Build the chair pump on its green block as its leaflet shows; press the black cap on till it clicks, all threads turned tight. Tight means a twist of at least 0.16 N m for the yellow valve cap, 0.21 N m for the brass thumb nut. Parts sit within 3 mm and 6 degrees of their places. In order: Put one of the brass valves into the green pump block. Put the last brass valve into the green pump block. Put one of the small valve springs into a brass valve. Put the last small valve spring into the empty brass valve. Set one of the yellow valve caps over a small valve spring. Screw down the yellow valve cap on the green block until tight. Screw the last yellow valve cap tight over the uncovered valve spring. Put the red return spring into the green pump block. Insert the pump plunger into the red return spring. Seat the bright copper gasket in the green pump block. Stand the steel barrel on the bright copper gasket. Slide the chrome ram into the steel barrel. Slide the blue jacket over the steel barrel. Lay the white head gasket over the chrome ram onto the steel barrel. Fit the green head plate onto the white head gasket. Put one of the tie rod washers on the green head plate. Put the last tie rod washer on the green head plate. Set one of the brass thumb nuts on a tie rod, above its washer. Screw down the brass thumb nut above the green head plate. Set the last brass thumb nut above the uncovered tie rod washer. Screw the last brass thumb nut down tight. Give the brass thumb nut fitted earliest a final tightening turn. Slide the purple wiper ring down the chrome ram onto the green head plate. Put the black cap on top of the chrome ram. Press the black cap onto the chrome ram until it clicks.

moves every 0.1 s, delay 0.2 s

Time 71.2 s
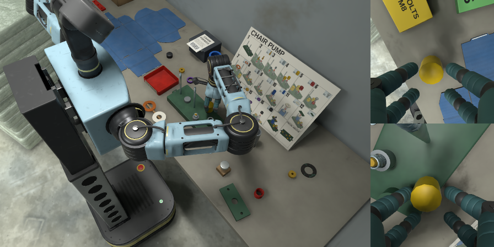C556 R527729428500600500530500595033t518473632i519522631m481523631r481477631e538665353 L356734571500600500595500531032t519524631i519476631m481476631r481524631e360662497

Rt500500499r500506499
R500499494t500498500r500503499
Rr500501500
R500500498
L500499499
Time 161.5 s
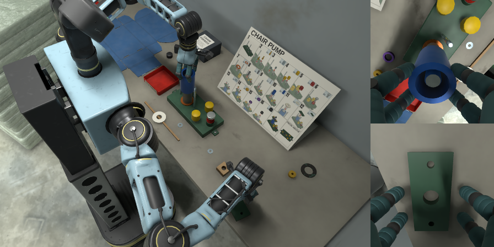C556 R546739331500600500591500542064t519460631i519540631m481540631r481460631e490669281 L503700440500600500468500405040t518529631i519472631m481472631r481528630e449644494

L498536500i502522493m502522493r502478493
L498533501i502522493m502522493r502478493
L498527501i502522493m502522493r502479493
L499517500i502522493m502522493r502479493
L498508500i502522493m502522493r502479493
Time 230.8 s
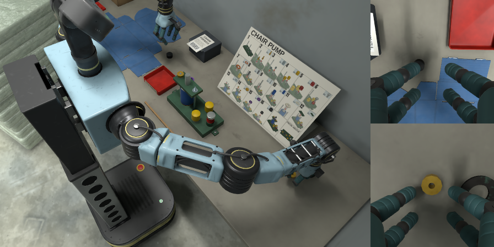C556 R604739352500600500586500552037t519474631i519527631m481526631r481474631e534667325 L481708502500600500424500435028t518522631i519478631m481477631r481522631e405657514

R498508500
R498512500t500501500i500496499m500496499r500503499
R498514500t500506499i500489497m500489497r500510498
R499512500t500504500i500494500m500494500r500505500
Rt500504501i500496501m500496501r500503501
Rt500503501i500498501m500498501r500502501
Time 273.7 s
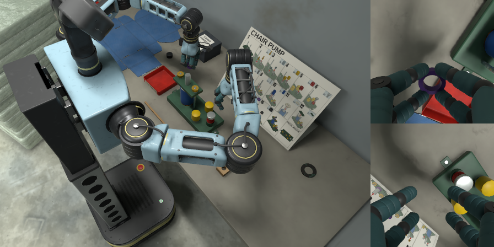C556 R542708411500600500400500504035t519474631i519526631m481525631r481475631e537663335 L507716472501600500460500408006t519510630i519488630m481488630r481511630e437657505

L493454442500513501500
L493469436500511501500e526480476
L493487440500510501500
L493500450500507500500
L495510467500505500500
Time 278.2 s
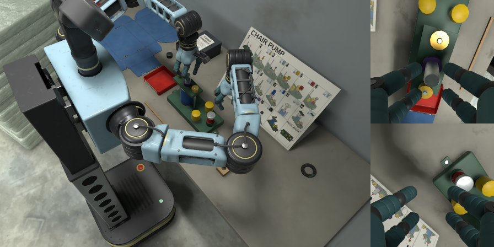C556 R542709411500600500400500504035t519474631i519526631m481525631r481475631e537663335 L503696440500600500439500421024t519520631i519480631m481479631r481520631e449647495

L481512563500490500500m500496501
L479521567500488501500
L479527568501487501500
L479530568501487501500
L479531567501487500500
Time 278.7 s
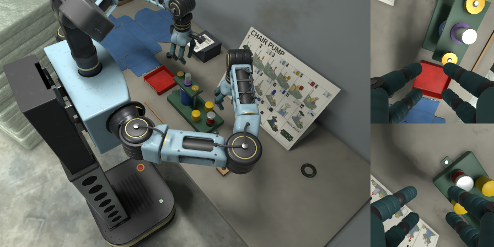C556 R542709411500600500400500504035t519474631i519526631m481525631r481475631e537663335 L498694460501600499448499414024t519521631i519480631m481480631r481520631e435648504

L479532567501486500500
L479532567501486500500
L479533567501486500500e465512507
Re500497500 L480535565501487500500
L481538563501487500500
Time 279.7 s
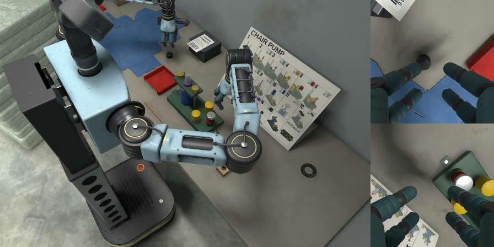C556 R541708411500600500400500504035t519474631i519526631m481525631r481475631e537662335 L483723513500600499483499401025t519521631i519480631m481479631r481521631e406661514

L499527500
L499515498
hold
hold
hold
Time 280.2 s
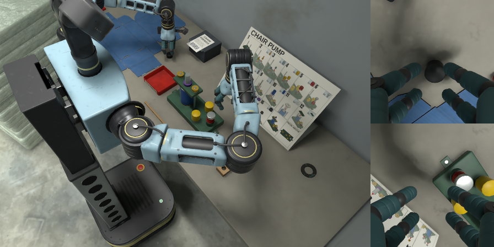C556 R542709411500600500400500504035t519474631i519526631m481525631r481475631e537662335 L481738517500600499490499401025t519521631i519480631m481479631r481521631e407666514

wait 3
L500499499
hold
hold
L500505498500499500500
L500511496t500495500i500504500m500505500r500496500
L500516496
L500516497t500495500i500505500
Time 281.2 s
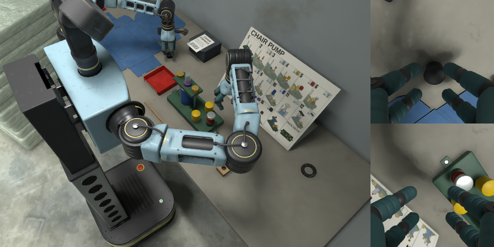C556 R542709411500600500400500504035t519474631i519526631m481525631r481475631e537662335 L482739516500600500490500401025t519521631i519480631m481479631r481521631e407667514

L499512498t500495500i500505500m500505500r500496500
Lt500495500i500505500m500505500r500496500
Lt500495500i500505500m500505500
Lt500495500i500505500m500505500r500496500
Lt500495500i500505500m500505500r500496500
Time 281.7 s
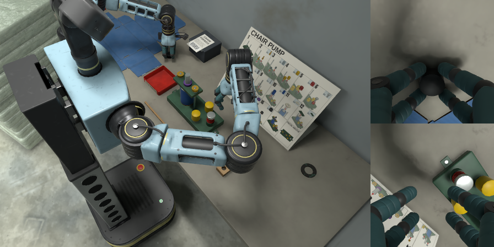C556 R542709411500600500400500504035t519474631i519526631m481525631r481475631e537662335 L482745516500600500490499400011t519513631i519486631m481486631r481515631e408668514

Lt499500500i500505500m500499500r500496500
Li500506499r500495500
Lt500501499i500507499r500501500
Lt500493498i500507497m500509497r500495498
Lt500488495i500512494m500516494r500488494
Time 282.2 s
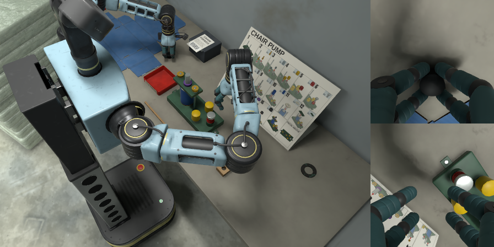C556 R542709411500600500400500504035t519474631i519526631m481525631r481475631e537662335 L482744516500600500490500400005t518511632i519490632m481487632r481512631e408668514

Lt500486495i500514493m500517493r500484493
L500498499t500491496i500511494m500512495r500487494
L500490498i500511494r500488495
L501479494i500512494m500512495
L505466482i500513494
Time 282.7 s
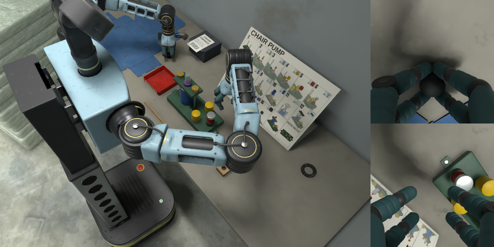C556 R542709411500600500400500504035t519474631i519526631m481525631r481475631e537662335 L482745516500600500490500400000t519507630i519492631m481491630r481510630e408668514

L509457468r500488495
L513454453t499492496i500514493m500514494r500487494
L515455444t499491496i500516492m500515493r500485493
L517456439500500500500t499490495i500517491m500516492r500484492e526484497
L517458437e531482495
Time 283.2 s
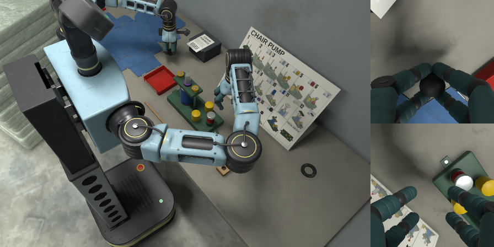C556 R541708411500600500400500504035t519474631i519526631m481525631r481475631e537662335 L484732507500600500490500400000t519507630i519492631m481491631r481510630e409664514

L517459436i500516492m500516492
L517459435r500485493
L518459435
L518459435
L518459435
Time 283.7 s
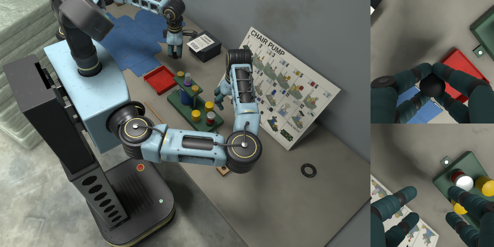C556 R542709411500600500400500504035t519474631i519526631m481525631r481475631e537662335 L492714482501600500490500400000t519507630i519492630m481491630r481510630e421658512

L517460436e545477474
L516463438e543477471
L515468442e540480469
L513479449e534486471
L511491459
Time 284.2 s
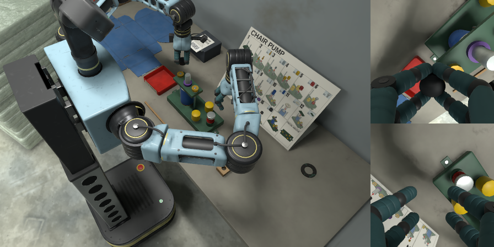C556 R542709411500600500400500504035t519474631i519526631m481525631r481475631e537662335 L499698456500600500490500400000t519507630i519492630m481491630r481510630e439649503

L507503473
L503509486
L500509495
hold
L498502500
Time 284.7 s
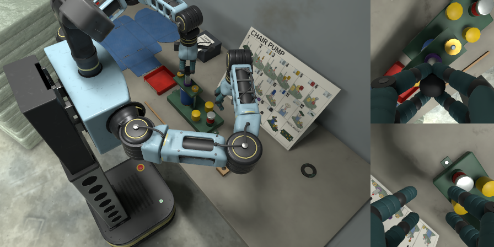C556 R542709411500600500400500504035t519474631i519526631m481525631r481475631e537662335 L504694440500600500490500400000t519507630i519492630m481491630r481510630e450645493

hold
hold
L499500500500501500500
hold
hold
hold
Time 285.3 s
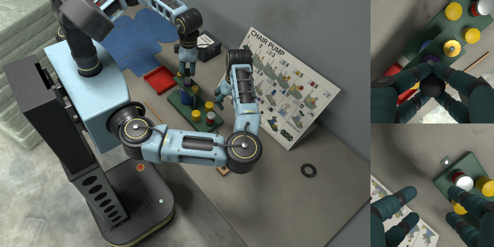C556 R542709411500600500400500504035t519474631i519526631m481525631r481475631e537662335 L504696439500600500490500400000t519507630i519492630m481491630r481510630e450646494

L499500501501500500500
L499502501502500500500
L499503501
L499503501
L498503500
L498504500
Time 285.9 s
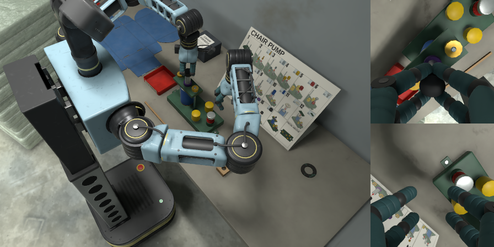C556 R542709411500600500400500504035t519474631i519526631m481525631r481475631e537662335 L504696440500600501490501401000t519507630i519492630m481491630r481510630e450646493

L498507500
L499509500
L499507500
hold
hold
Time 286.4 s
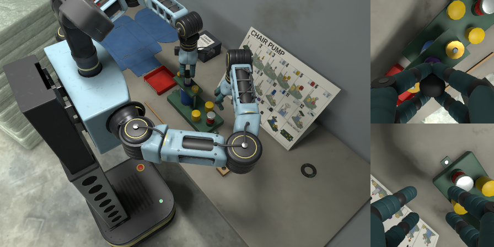C556 R542709411500600500400500504035t519474631i519526631m481525631r481475631e537662335 L504699440500600502490502401000t519507630i519492630m481491630r481510630e450647493

hold
hold
hold
L498500501
hold
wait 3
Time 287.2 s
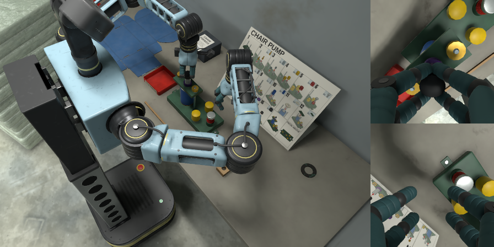C556 R542709411500600500400500504035t519474631i519526631m481525631r481475631e537662335 L504700440500600502489502401000t519507630i519492630m481491630r481510630e450648494

Lt499495498i500510495m500510495r500490496
Lt499505500i500498499m500499499r500501499
Lt499511501i500490501m500491501r500508501
Lt499511501i500489501m500490501r500509501
Lt500510501i500489501m500490501r500508501
Lt500504500i500494500m500494500
Lt500501500i500498500m500498500r500502500
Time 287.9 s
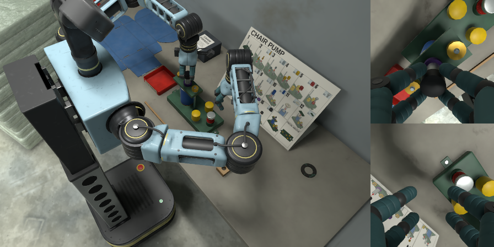C556 R542709411500600500400500504035t519474631i519526631m481525631r481475631e537662335 L504700440500600502489502401017t518517631i519484631m481484631r481516631e450648494

L499499500t500499500i500501500m500501500r500499500
L499494500i500501500m500501500r500499500
L498489500499500500500
L498485500498500499500
L497485500t500495500i500505500m500505500r500495500
L494488500
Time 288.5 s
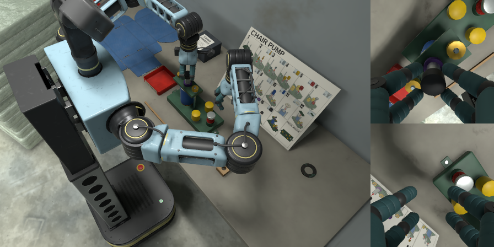C556 R542709411500600500400500504035t519474631i519526631m481525631r481475631e537662335 L504698440500600501489501401022t519519631i519481631m481481631r481519631e450647494

L489493500t500495500i500505500m500505500r500495500
L486496501t500495500i500505500m500505500r500495500
L486498501t500495500i500505500m500505500r500495500
L489499501t500498499i500504499m500503499r500497499
Lt500494497i500510496m500509496r500491496
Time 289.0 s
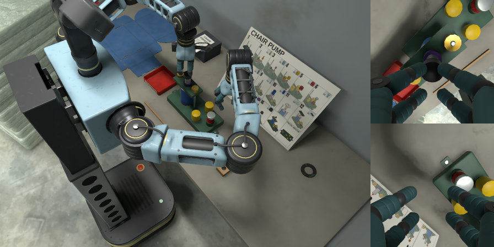C556 R542709411500600500400500504035t519474631i519526631m481525631r481475631e537662335 L501694440501600500489500401011t518513631i519486631m481486631r481513631e448646495

L497502500t500497499i500504499m500504499r500497499
L499504500t500494498i500509497m500509497r500491497
L499508500t500492497i500512495m500512495r500488495
L499510500t500503501i500497501m500497501r500503501
L498511500t500503502i500496502m500496502r500504502
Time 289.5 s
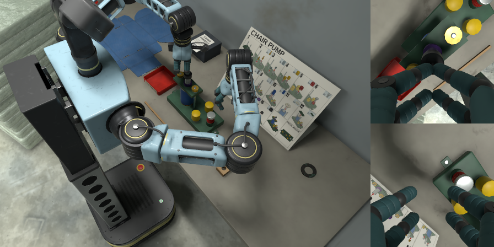C556 R542709411500600500400500504035t519474631i519526631m481525631r481475631e537662335 L499695440501600500490500401000t518508630i519494630m481493629r481507629e447646496

L498513500t500503502
L499513501i500497502m500499501r500501501
L499511501t500500501i500503499m500506497r500494497
L499507501t500497499i500508497m500512495r500488495
L499501501t500496498i500509496m500512494r500488494
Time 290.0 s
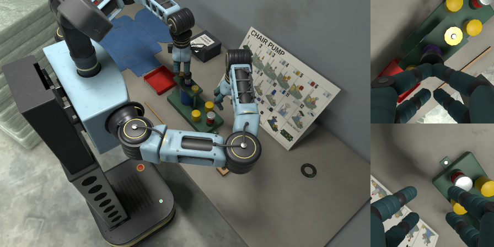C556 R541708411500600501400500504035t519474631i519526631m481525631r481475631e537662335 L499696440502600500490500401000t518506629i519494629m481491631r481509631e447647497

L499496501m500509496r500491496
L500493501t500496499i500509497
L503493500t500499500i500503499m500504498r500496498
L507495498t500507501i500494501m500494500r500505500
L510498498t500511502i500488502m500488502r500512502
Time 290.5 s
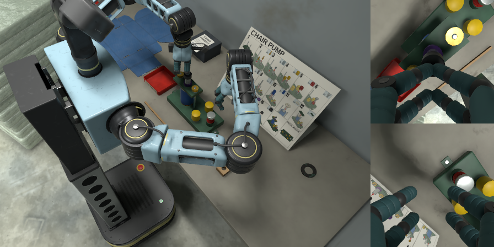C556 R542709411500600500400500504035t519474631i519526631m481525631r481475631e537662335 L499695441501600500490500401000t518507629i519495629m481494629r481506629e447646497

L512500498i500488502m500488502r500512502
L509501499
L504502500t500503500
L500506500
L498511500
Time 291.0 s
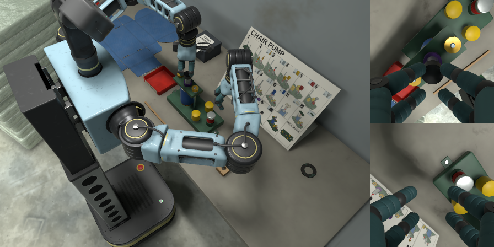C556 R542709411500600500400500504035t519474631i519526631m481525631r481475631e537662335 L503694440500600500490500401017t518517631i519484631m481483631r481517631e449646494

L498514500i500499500
L499513500
L499509500
hold
hold
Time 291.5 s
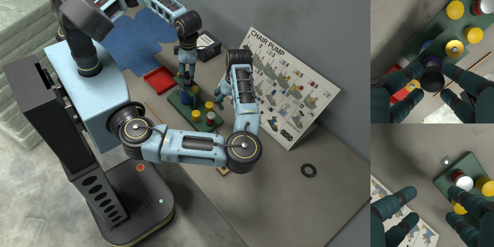C556 R542709411500600500400500504035t519474631i519526631m481525631r481475631e537662335 L504698440500600500490500401021t518519631i519482631m481482631r481518631e450648494

Lt500495500i500505500m500506500r500494500
hold
Li500505500
Lt500495500i500505500m500506500r500494500
Lt500495500i500505500m500506500r500494500
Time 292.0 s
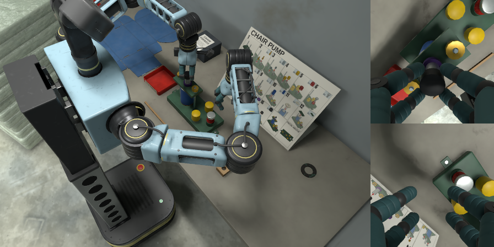C556 R542709411500600500400500504035t519474631i519526631m481525631r481475631e537662335 L504700440501600500490500401015t518515631i519484631m481485631r481515631e450648495

Lt500495500i500505500m500506500r500494500
Lt500494500i500506500m500507500r500499500
Lt500494500i500501500m500507499r500500499
Lt500493499
Lt500494497i500509496m500510495r500490496
Lt500491495i500516493m500516492r500483493
Lt500488493i500521490m500521489r500478490
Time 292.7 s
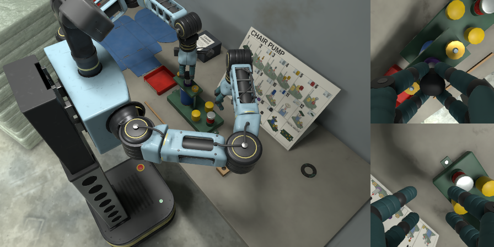C556 R542709411500600500400500504035t519474631i519526631m481525631r481475631e537662335 L504699440501600500489500401005t519510633i519488632m481490633r481512632e450648495

Lm500520489
L499498500
L499496500
L499495500
L499494500
hold
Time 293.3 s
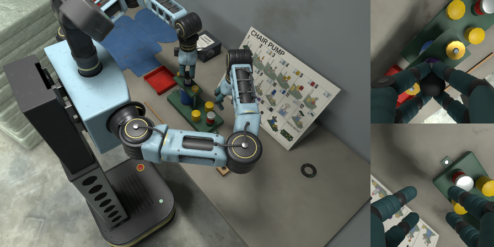C556 R542709411500600500400500504035t519474631i519526631m481525631r481475631e537662335 L504700440500600500490500401000t520507630i519491631m481493631r481508631e450649494

hold
hold
L499497500
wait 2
L498500500
L498502500
L498503500
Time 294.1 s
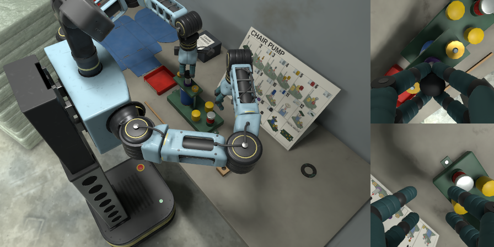C556 R542709411500600500400500504035t519474631i519526631m481525631r481475631e537662335 L504699440500600500489500401000t520507630i519491631m481493631r481508631e450648494

L499502500
hold
hold
Lt499490495i500518491m500518491
Lt499495497i500512494m500511494r500488494
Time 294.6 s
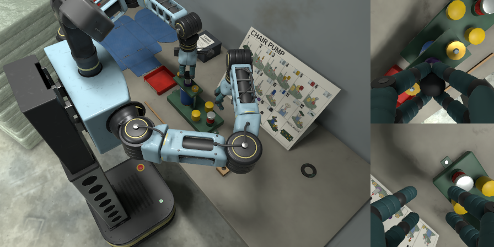C556 R542709411500600500400500504035t519474631i519526631m481525631r481475631e537662335 L504700440501600500490500401000t520507630i519491631m481493631r481508631e450649495

Lt499505499i500499498m500498498r500501498
Lt499511501i500491500m500489500r500510500
Lt499511501i500489500m500488500r500510500
Lt499510501i500489500m500488500r500510500
Lt500504500i500494500m500493500r500506500
L498500500i500498500m500498500r500502500
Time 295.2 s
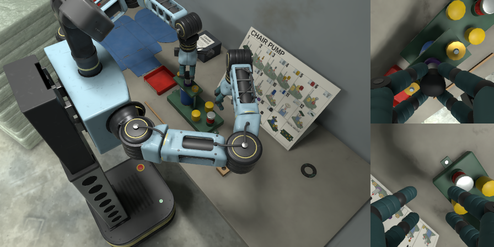C556 R542709411500600500400500504035t519474631i519526631m481525631r481475631e537662335 L504700440501600500490500401014t519516631i519485631m481486631r481515631e450649495

L498499500t500499500i500501500m500501500
L498492500r500499500
L498483500t500507500i500493500m500494500r500507500
L492476504t500518500i500482500m500482500r500518500e494487501
L485473509i500482500
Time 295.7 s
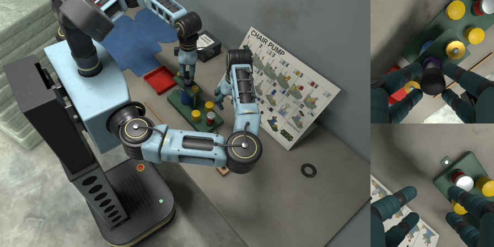C556 R542709411500600500400500504035t519474631i519526631m481525631r481475631e537662335 L504699440501600500490500401023t519520631i519480631m481480631r481520631e450648495

L471472518
L459473527r500506500
L451475532
L450477533
L455480529
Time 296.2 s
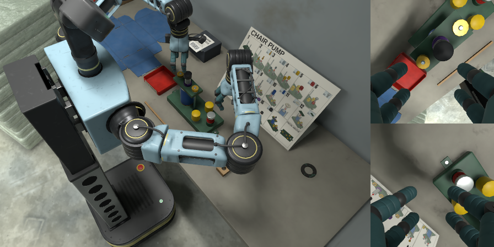C556 R542709411500600501400500504035t519474631i519526631m481525631r481475631e537662335 L494688446501600500489500401058t519537631i519463631m481463631r481537631e442644499

L462483524
L472488518
L480492512
L488496507
hold
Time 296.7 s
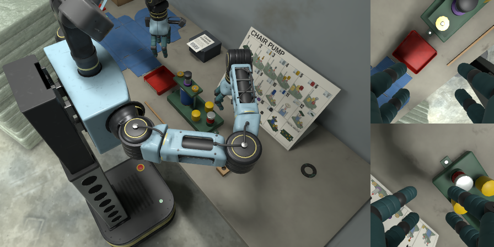C556 R542709411500600500400500504035t519474631i519526631m481525631r481475631e537662335 L478681457502600500489500401059t519538631i519462631m481463631r481538631e425644508

hold
hold
hold
hold
hold
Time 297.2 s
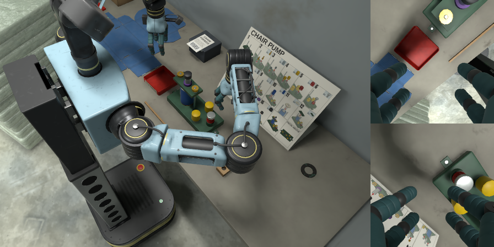C556 R542709411500600500400500504035t519474631i519526631m481525631r481475631e537662335 L477680458501600500489500401059t519538631i519462631m481463631r481538631e422644509

hold
hold
hold
hold
hold
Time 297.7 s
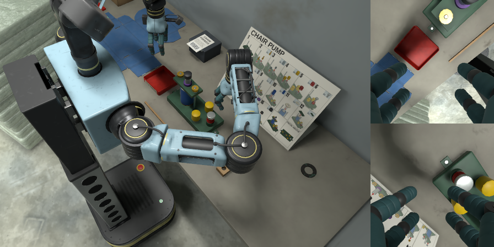C556 R542709411500600500400500504035t519474631i519526631m481525631r481475631e537662335 L477680458501600500490500401059t519538631i519462631m481463631r481538631e422644509

done
